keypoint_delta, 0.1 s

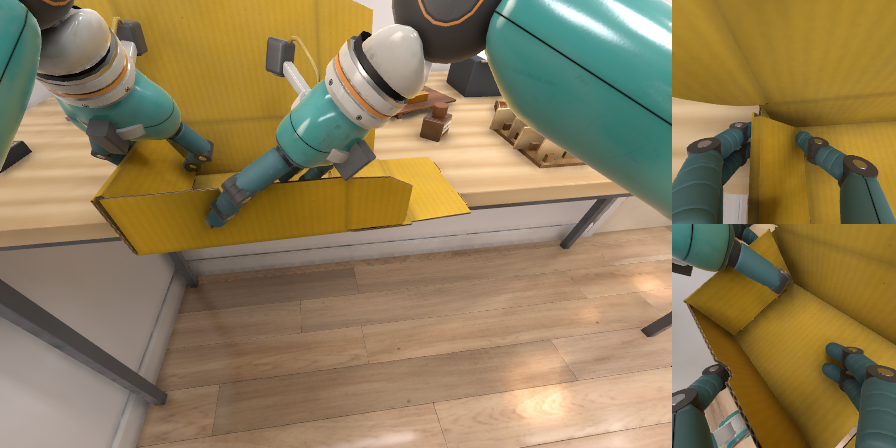R -81 188 244, -64 75 16, 49 23 84, 95, tips 0 -61 144, 12 53 147, -12 50 145. L -210 186 309, -17 83 53, 99 16 7, 32, tips 0 21 145, 12 -27 147, -12 -29 146. Base. Head -8 44. Camera 1024, 0 69 72, 100 0 0

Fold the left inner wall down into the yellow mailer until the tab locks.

R500515504500497500501507486t500507501i500500500m500505502 L499507502482496499522504500t500487495i500515496m500509498 B500500500
